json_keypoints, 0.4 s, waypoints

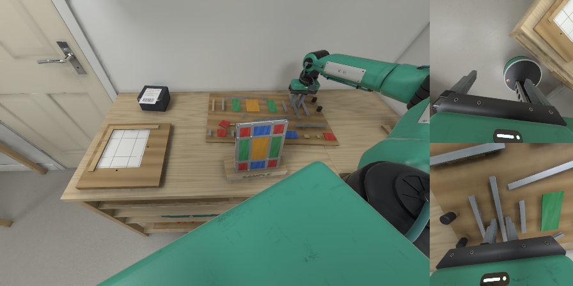R 505 -689 33, 0 0 -100, 50 87 0, 20. L 384 400 274, 0 0 -100, 0 -100 0, 110. Base. Head -28 52. Camera 120 -36 549, 54 -29 -79, -47 -88 0
{"right": {"points": [505.6, -689.4, 153.3, 495.1, -706.8, 33.4, 515.3, -672.0, 33.3]}, "left": {"points": [383.9, 400.2, 394.3, 383.6, 335.1, 274.3, 383.7, 465.1, 274.3]}, "base": [0.0, 0.0, 0.000], "head": [-0.489, 0.903]}

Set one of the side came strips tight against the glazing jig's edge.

{"right": {"points": [505.4, -689.5, 151.0, 500.0, -698.3, 31.0, 510.0, -680.7, 31.0]}, "left": {"points": [383.8, 400.3, 394.3, 383.6, 335.2, 274.4, 383.6, 465.2, 274.2]}}
